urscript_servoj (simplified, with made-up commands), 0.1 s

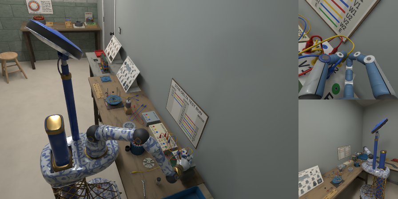R joints 42 63 -7 77 101 77 -56, 665 -280 192, 87 47 -14, 48 -87 13, 3, tips 0 -13 146, 5 6 144, -6 6 144. Torso joints 586. Base. Camera -62 -924 1302, 37 71 -59, 92 -39 11
servoj([0.7297, 1.0936, -0.1138, 1.3418, 1.7691, 1.3478, -0.9756])
rq_move(249)
set_thumb([0.000, -0.013, 0.146])
set_index([0.005, 0.006, 0.144])
set_middle([-0.006, 0.006, 0.144])
set_torso([0.586])
set_base([0.000, 0.000, 0.0000])

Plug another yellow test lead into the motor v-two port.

rq_move(248)
set_thumb([0.000, 0.005, 0.136])
set_index([-0.010, -0.006, 0.132])
set_middle([0.011, -0.007, 0.131])
set_base([0.000, 0.000, 0.0002])
